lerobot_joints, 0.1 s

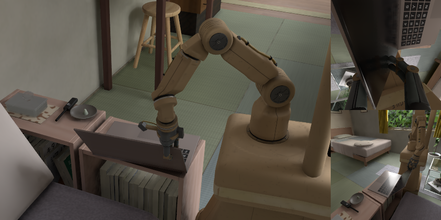R joints -21 41 111 -32 43 120, 340 53 240, -6 -24 -97, -3 -97 25, 8, tips 0 -11 122, 10 11 123, -10 11 123. Torso joints 208. Camera 120 1108 1066, 19 -83 -53, -97 -24 3
{"j1.pos": -20.9, "j2.pos": 41.5, "j3.pos": 110.7, "j4.pos": -31.6, "j5.pos": 43.1, "j6.pos": 119.6, "grip.pos": 8, "thumb_x.pos": 0.0, "thumb_y.pos": -11.1, "thumb_z.pos": 121.8, "index_x.pos": 9.7, "index_y.pos": 11.4, "index_z.pos": 123.2, "middle_x.pos": -9.7, "middle_y.pos": 11.3, "middle_z.pos": 123.2, "t1.pos": 208.2}

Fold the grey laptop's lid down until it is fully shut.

{"j1.pos": -14.6, "j2.pos": 38.5, "j3.pos": 114.5, "j4.pos": -21.0, "j5.pos": 36.9, "j6.pos": 107.5, "grip.pos": 4, "thumb_x.pos": 0.0, "thumb_y.pos": -6.8, "thumb_z.pos": 120.9, "index_x.pos": 9.7, "index_y.pos": 9.4, "index_z.pos": 122.2, "middle_x.pos": -9.7, "middle_y.pos": 9.8, "middle_z.pos": 123.0, "t1.pos": 208.1}
